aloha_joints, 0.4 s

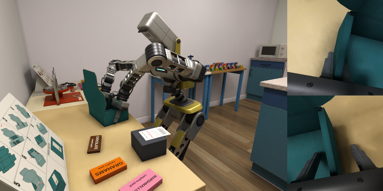R joints 87 60 -100 120 60 -68 65, 456 -224 24, 42 3 -91, 6 -100 0, 70. L joints 113 3 -127 105 -102 56 -71, 443 0 22, 42 3 -91, 6 -100 0, 9. Torso joints 305. Base. Camera 784 815 432, -53 -80 -29, -83 56 -2
[1.980, 0.051, -2.224, 1.826, -1.772, 0.976, -1.240, 0.08, 1.516, 1.040, -1.746, 2.099, 1.039, -1.180, 1.127, 0.64, 0.305, 0.000, 0.000, 0.000]

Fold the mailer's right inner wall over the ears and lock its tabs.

[1.962, 0.034, -2.246, 1.825, -1.821, 0.967, -1.195, 0.08, 1.668, 1.131, -1.680, 2.196, 1.188, -1.272, 1.052, 0.64, 0.304, 0.000, 0.000, 0.000]
